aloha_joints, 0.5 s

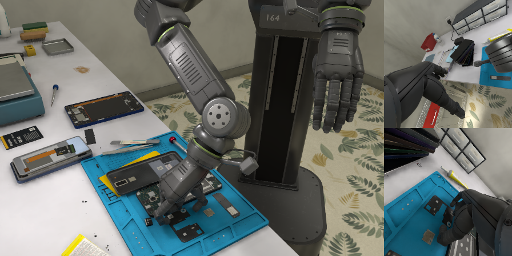R joints 89 19 -119 69 -120 70 -70, 645 -176 4, 0 -1 -100, 70 -71 0, 31, tips 13 9 91, 13 69 92, 6 36 63, -8 34 56, -18 32 50. L joints 116 22 -111 98 75 -67 82, 566 28 220, 0 0 -100, -100 0 0, 81, tips 13 10 103, 18 -89 104, 3 -90 105, -11 -90 102, -24 -88 86. Torso joints 627. Camera 1085 -55 502, -81 -19 -55, -23 97 0
[2.016, 0.381, -1.935, 1.717, 1.302, -1.175, 1.426, 1.00, 0.013, 0.010, 0.103, 0.018, -0.089, 0.104, 0.003, -0.090, 0.105, -0.011, -0.090, 0.102, -0.024, -0.088, 0.086, 1.547, 0.331, -2.085, 1.198, -2.091, 1.215, -1.223, 0.39, 0.013, 0.009, 0.091, 0.013, 0.069, 0.092, 0.006, 0.036, 0.063, -0.008, 0.034, 0.056, -0.018, 0.032, 0.050, 0.627]

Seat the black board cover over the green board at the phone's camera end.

[2.016, 0.381, -1.935, 1.717, 1.302, -1.175, 1.426, 1.00, 0.013, 0.010, 0.103, 0.018, -0.089, 0.104, 0.003, -0.090, 0.105, -0.011, -0.090, 0.102, -0.024, -0.088, 0.086, 1.540, 0.328, -2.086, 1.189, -2.094, 1.209, -1.224, 0.38, 0.013, 0.009, 0.091, 0.013, 0.069, 0.092, 0.006, 0.036, 0.063, -0.008, 0.033, 0.055, -0.018, 0.032, 0.050, 0.627]
